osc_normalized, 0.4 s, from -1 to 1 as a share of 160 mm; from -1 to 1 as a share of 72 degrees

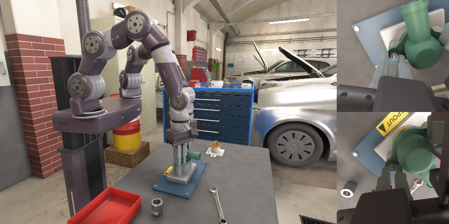R 416 -186 96, -1 0 -100, 63 77 0, 12. L 417 -82 95, 0 0 -100, -63 -78 0, 18. Base. Camera 545 -829 433, -25 94 -23, 97 25 -2

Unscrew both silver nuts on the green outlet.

[0.002, 0.002, -0.005, 0.000, 0.000, -0.027, 0.43, -0.004, -0.003, 0.002, 0.000, 0.000, -0.034, 0.62, 0.000, 0.000, 0.000]
